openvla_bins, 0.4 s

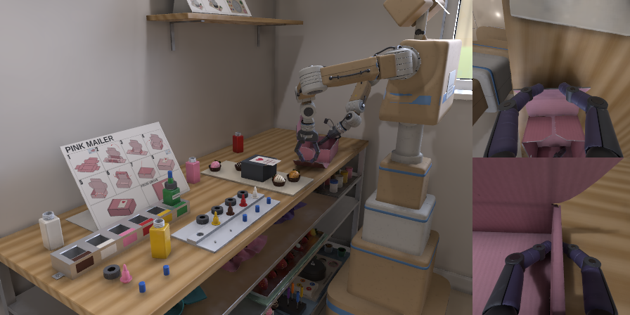R 436 -67 1984, -67 54 51, 42 -29 86, 4, tips 0 -6 145, 0 15 146. L 319 9 1643, 7 90 43, -91 -11 39, 24, tips 0 20 146, 0 -20 147. Base. Camera 578, -1 -95 -31

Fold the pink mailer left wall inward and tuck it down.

128 128 128 128 128 128 0 128 128 128 128 127 127 140 105 149 159 130 115 55 128 128 128 128 127 128 128 128 128
